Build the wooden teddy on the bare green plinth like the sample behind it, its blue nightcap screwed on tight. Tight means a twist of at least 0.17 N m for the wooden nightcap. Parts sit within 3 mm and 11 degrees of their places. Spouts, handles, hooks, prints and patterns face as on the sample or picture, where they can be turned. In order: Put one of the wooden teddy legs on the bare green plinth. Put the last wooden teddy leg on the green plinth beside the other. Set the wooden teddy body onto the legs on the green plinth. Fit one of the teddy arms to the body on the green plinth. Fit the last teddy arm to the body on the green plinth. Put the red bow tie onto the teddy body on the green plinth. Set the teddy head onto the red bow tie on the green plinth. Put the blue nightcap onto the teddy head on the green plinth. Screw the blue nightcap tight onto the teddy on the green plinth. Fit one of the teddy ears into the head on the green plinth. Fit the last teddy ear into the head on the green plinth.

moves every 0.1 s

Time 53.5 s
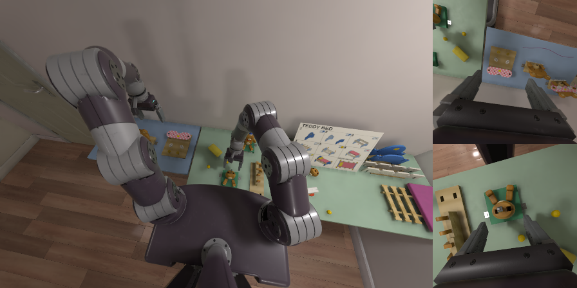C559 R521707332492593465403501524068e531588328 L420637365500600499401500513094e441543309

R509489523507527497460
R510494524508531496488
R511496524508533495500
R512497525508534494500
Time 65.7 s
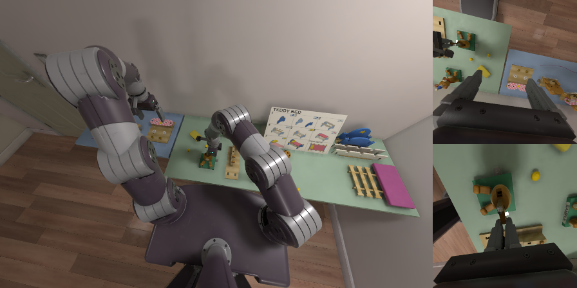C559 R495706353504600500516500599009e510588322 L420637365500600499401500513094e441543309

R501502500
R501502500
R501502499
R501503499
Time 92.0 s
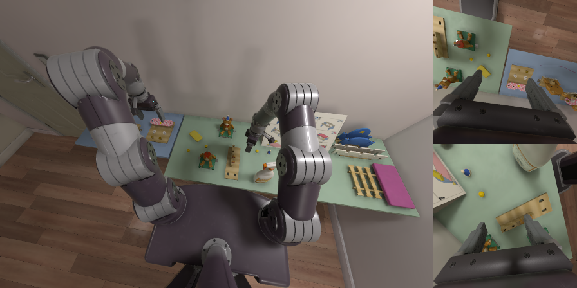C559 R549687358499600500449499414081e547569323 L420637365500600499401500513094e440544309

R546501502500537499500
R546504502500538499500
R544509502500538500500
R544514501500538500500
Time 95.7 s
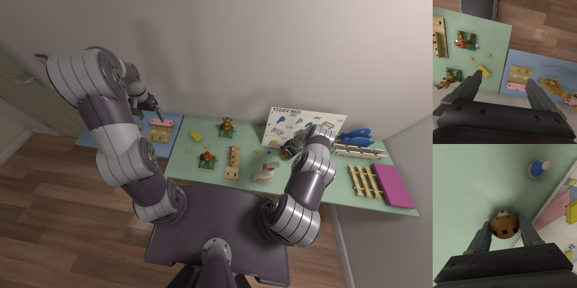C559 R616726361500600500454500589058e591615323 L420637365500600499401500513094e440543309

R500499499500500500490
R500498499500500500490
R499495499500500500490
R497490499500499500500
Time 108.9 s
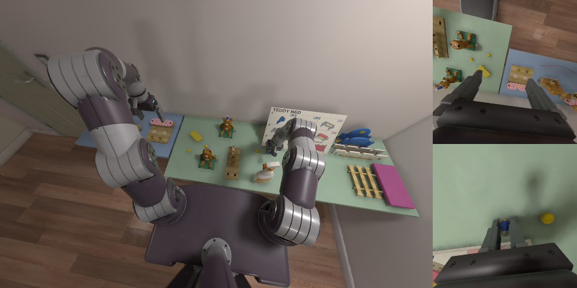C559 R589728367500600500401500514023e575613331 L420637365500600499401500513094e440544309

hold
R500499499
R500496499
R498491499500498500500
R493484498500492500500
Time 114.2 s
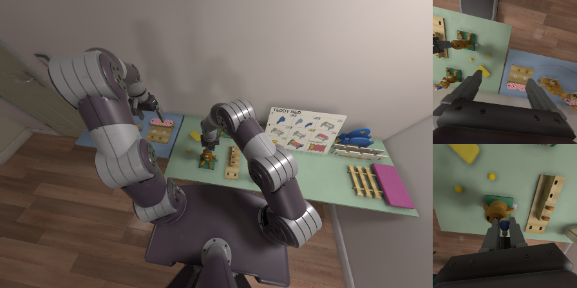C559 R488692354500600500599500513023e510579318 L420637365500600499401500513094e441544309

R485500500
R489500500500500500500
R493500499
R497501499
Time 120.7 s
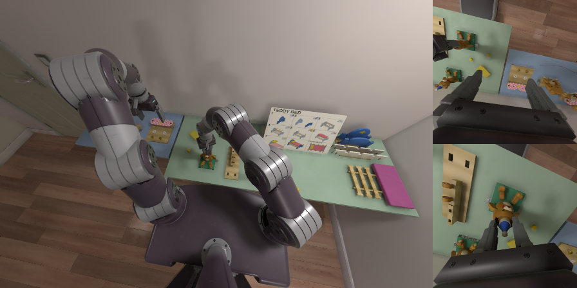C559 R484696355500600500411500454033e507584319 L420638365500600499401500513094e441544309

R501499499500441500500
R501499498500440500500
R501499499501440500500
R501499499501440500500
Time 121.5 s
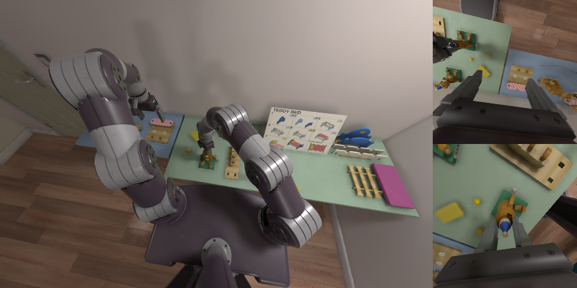C559 R484696355500600499560499420033e507584319 L420638365500600499401500513094e441545309

R501499498501440500500
R500499499501441500500
R500499500500443500500
R501499499500447500500
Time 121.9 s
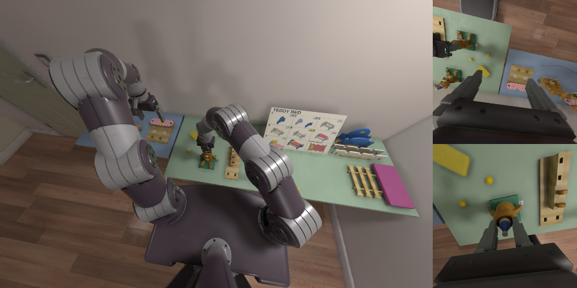C559 R484696355500600500600500492033e507584318 L420637365500600499401500513094e441544309

R501499499500460500500
R501499499501473500467
R501499499501486500500
hold
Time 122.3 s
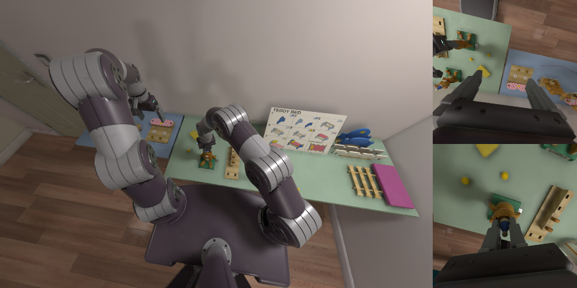C559 R484696355500600500594500535023e507584318 L420638365500600499401500513094e441544309

hold
R501499499500502500500
R501499499500509500500
R501499499500518500500
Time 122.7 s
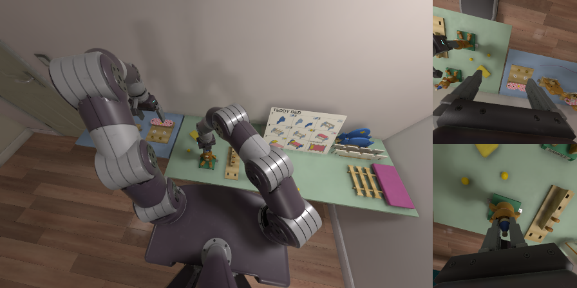C559 R484696355500600500595500531023e507584318 L420638365500600499401500513094e441544309

R501499499500533500500
R501499499500546500500
R501499499500554500500
R501499499500558501500
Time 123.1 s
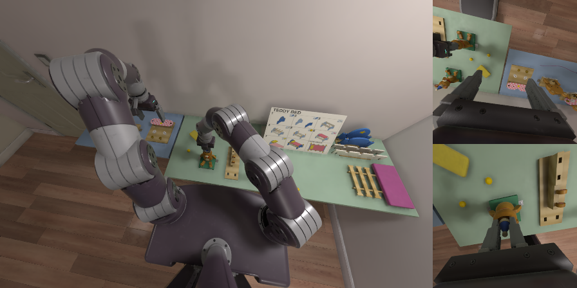C559 R484696355501600500596499471023e507584318 L420638365500600499401500513094e441544309

R501499499500560501500
R501499499500560501500
R500499499500561500500
R500499499500560500500
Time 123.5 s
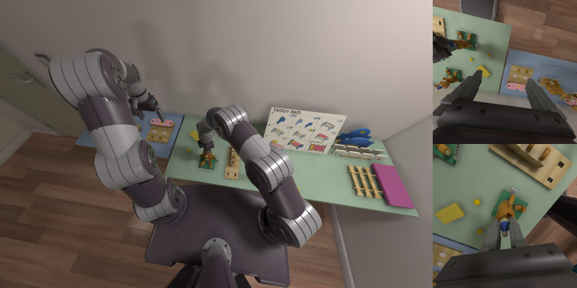C559 R484696355500600500540500408023e507584318 L420638365500600499401500513094e441544309

R500499499500559501500
R500499499500559501500
R500499499500559501500
R500499499500560500500
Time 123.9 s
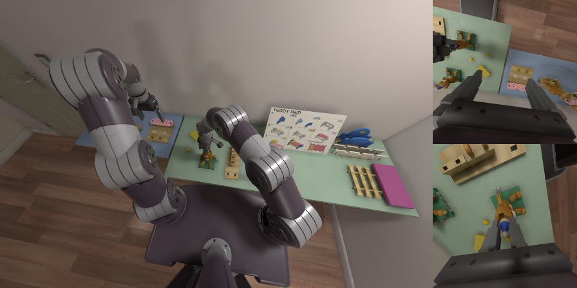C559 R484696355500600500456500410023e507584318 L420638365500600499401500513094e441545309

R500499499500559500500
R500499499500560501500
R501499499500560501500
R501499499500560501500
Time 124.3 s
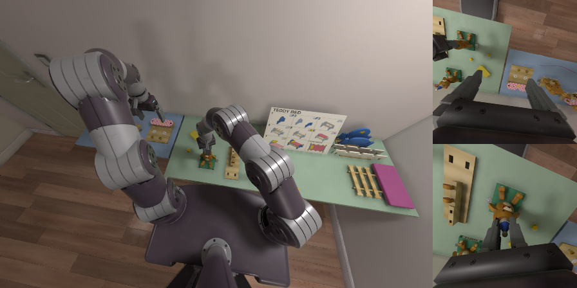C559 R484696355500600500403500475023e507584318 L420638365500600499401500513094e441545309

R501499499500560501500e498498503 Le500501501
R501499499500560501500
R501499500500559501500
R501499499500559501500
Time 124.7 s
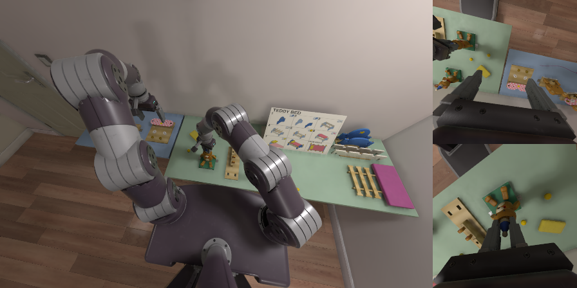C559 R484697355500600500418500557023e507584319 L421638365500600499401500513094e441545309

R501499499500560500500
R501499499500560500500
R501499499501560500500
R501499499500559500500
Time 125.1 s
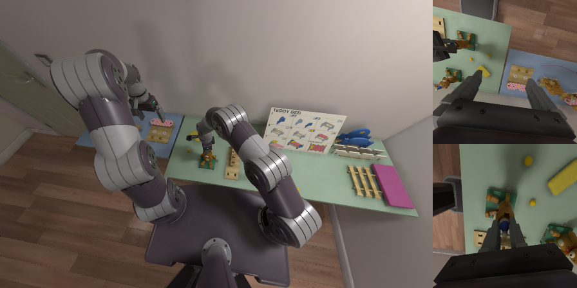C559 R484697355500600500491500600023e507584318 L421638365500600499401500513094e441545309

R501499499500557500500
R501499499500552500500
R501499499500540500500
R501499499500527500500
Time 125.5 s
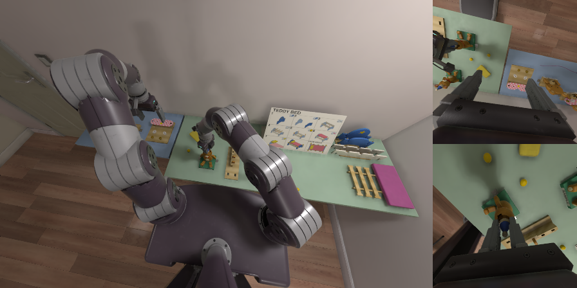C559 R484697355500600500560500580022e507584319 L420638365500600499401500513094e441545309

R501499499500514500500
hold
hold
R501499499500499500511
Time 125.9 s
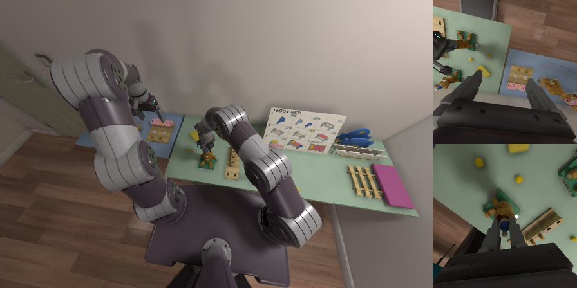C559 R484697355501600500569500572022e507584319 L420638365500600499401500513094e441545309

hold
hold
hold
R501499499500499500500
R501499499500492500500
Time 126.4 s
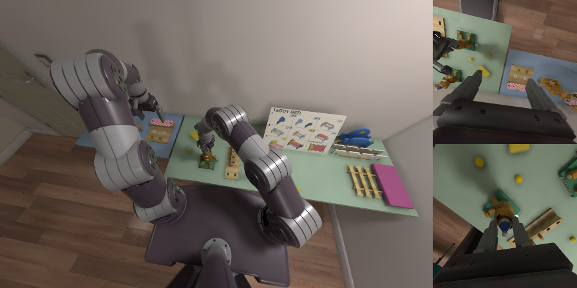C559 R484697355501600500568500573033e507584318 L420638365500600499401500513094e441545309

R501499499500482500500
R501499498500467500500
R501499498500454500500
R501499499500446500500
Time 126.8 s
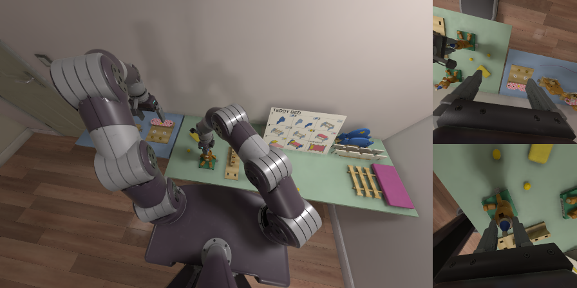C559 R484697355501600500531500595033e507584318 L420638365500600499401500513094e441545309

R501499499500442501500
R501499499500440501500
R500499499500440500500
R500499499501441500500
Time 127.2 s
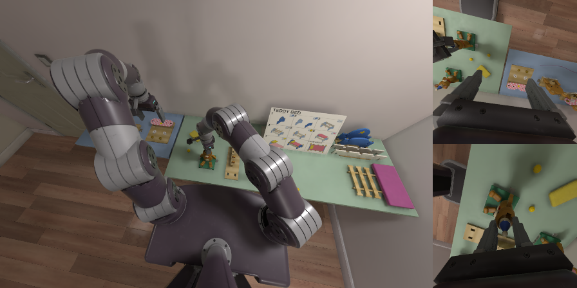C559 R484697355500600500448500586033e507584318 L420638365500600499401500513094e441545309

R501499499500440500500
R501499499500441500500
R501499499500440500500
R501499499501440500500
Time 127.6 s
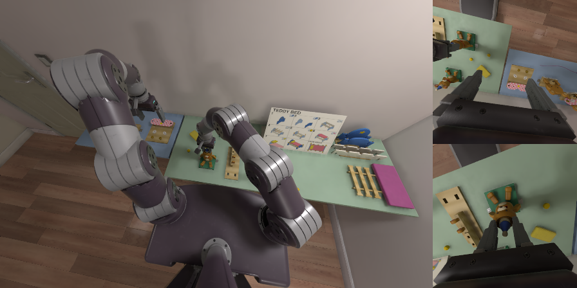C559 R484697355500600500401500517033e507584318 L420638365500600499401500513094e441545309

R501499499501440500500
R500499499500439499500
R500499499500440499500
R501499499500440500500
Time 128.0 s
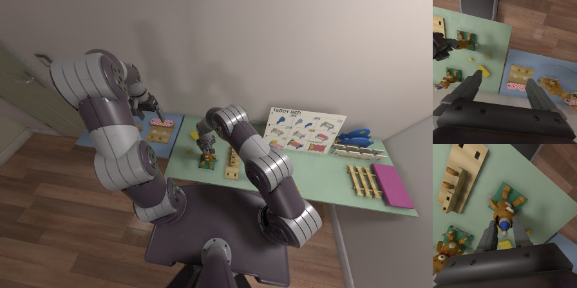C559 R484697355500600500424500435033e507584318 L420638365500600499401500513094e441545309

R501499499500441500500
R501499499500441500500
R501499499500440500500
R501499499501440500500
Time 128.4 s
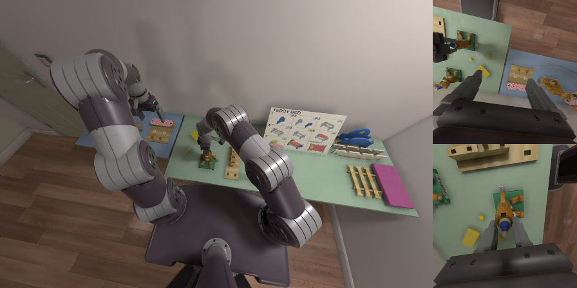C559 R484697355500600499500499400033e507585318 L420638365500600499401500513094e441545309

R501499499501440500500
R501499498500441500500
R501499499500440500500
R501499499500441500500
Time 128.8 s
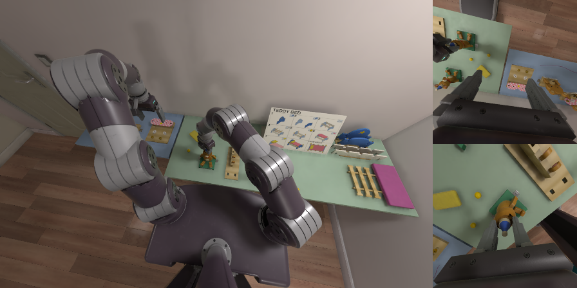C559 R484697355500600499576500435033e507585318 L420638365500600499401500513094e441545309

R501499499501441500500
R501499499501442500500
R501499499500447500500
R500499499500459500500
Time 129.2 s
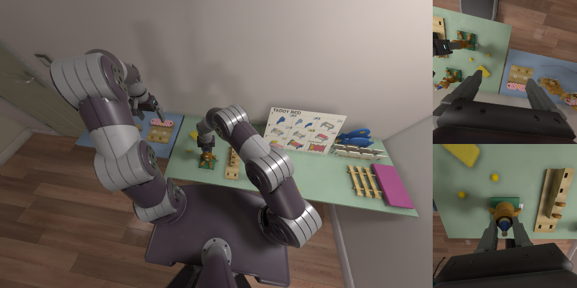C559 R484697355500600500599500512033e507585318 L420638365500600499401500513094e441545309

R500500499500473500467
R501499499500487500500
R501499499
hold
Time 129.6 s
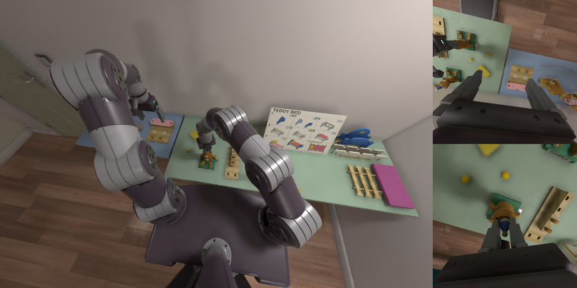C559 R484697355500600500593500536023e507585318 L420638365500600499401500513094e441545309

hold
R501499499500508500500
R501499499500518500500
R501499499500533500500
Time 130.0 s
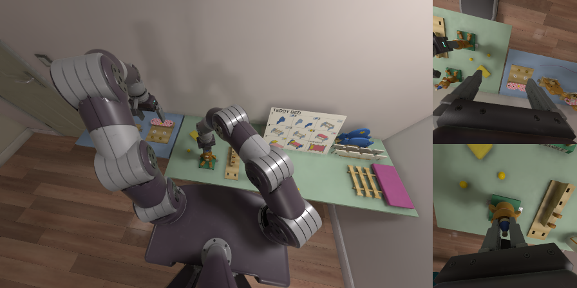C559 R484697355500600499598500519023e507585318 L420638365500600499401500513094e441545309

R501499499500547500500
R501499499500554500500
R501499499500558500500
R501499499500560500500
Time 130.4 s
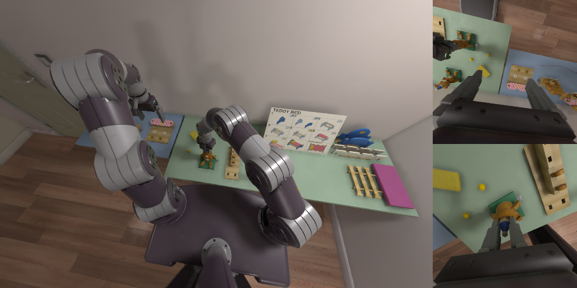C559 R484697355500600499582499443023e507585318 L420638365500600499401500513094e441545309

R501499499500560500500
R501499499500559500500
R500499499501560500500
R500499499501560500500
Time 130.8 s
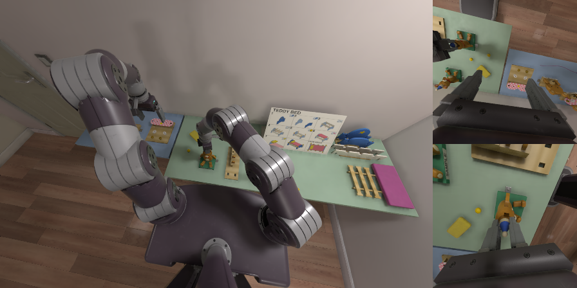C559 R484697355501600500510500401023e507585318 L420638365500600499401500513094e441545309

R500499499500559501500
R500499499500560501500
R500499499500560501500
R500499499500560500500
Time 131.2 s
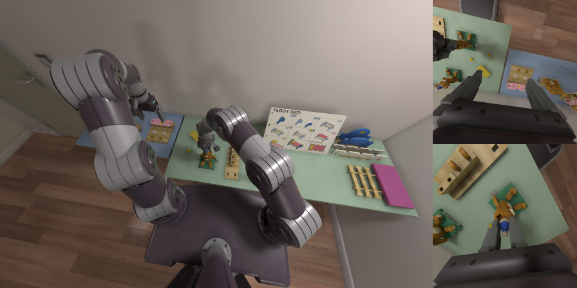C559 R484697355500600500431500428023e507585318 L420638365500600499401500513094e441545309

R501499499500560500500
R501499499500560501500e499498503 Le500501501
R501499499500560501500
R501499499500560501500
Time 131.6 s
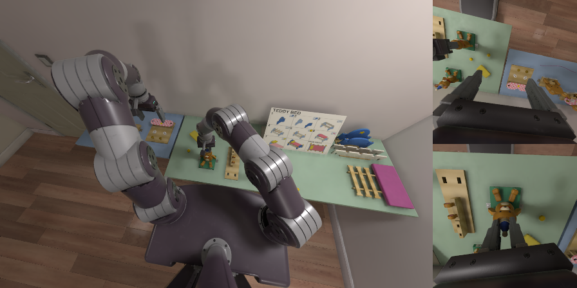C559 R484697355500600500400500506023e507585319 L420638365500600499401500513094e441545309

R501499499500559500500
R501499499500559500500
R501499499500560501500
R501499499500560501500
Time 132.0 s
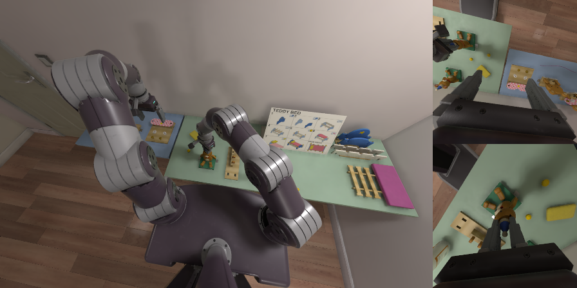C559 R484697355500600500439500580023e507585318 L421638365500600499401500513094e441545309

R501500499500560500500
R501500499500560500500
R501500499500559500500
R501500499500557500500
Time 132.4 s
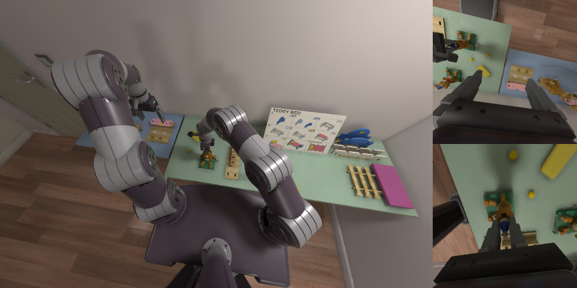C559 R484697355500600500520500598023e507585319 L420638365500600499401500513094e441545309

R501499499500552500500
R501499499500541500500
R501499499500528500500
R501499499500514500500
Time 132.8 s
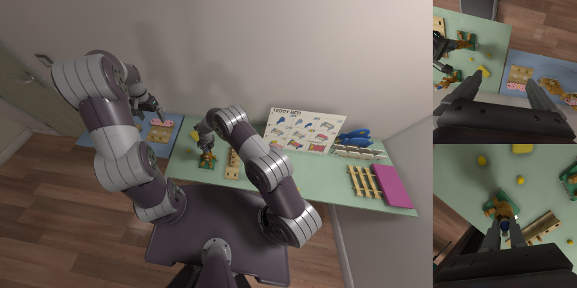C559 R484697355500600500567500574023e507585318 L421638365500600499401500513094e441545309

hold
hold
R501499499500499500511
hold
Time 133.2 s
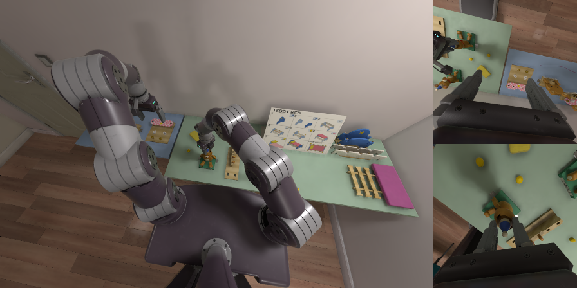C559 R484697355500600500568500574034e507585318 L420638365500600499401500513094e441545309

R501499499500500500500
hold
R501499499500499500500
R501499499500492500500
R501499499500482500500
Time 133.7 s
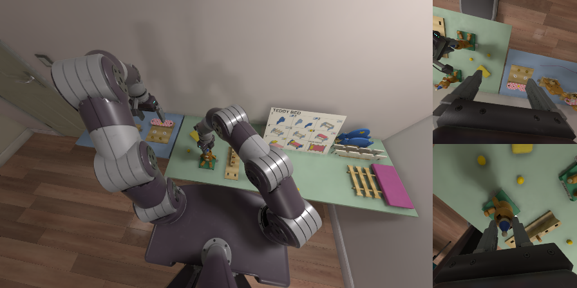C559 R484697355501600500562500579034e507585318 L420638365500600499401500513094e441545309

R501499499500467500500
R500499499500454500500
R500499499500445500500
R501500498500442500500
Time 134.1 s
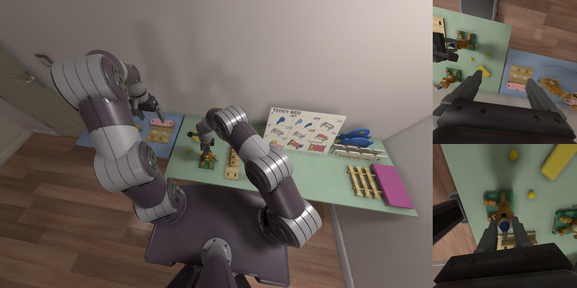C559 R484697355500600500499500600034e507585318 L420638365500600499401500513094e441545309

R501499499500441500500
R501499499500440500500
R501499499500440500500
R501499499500440500500
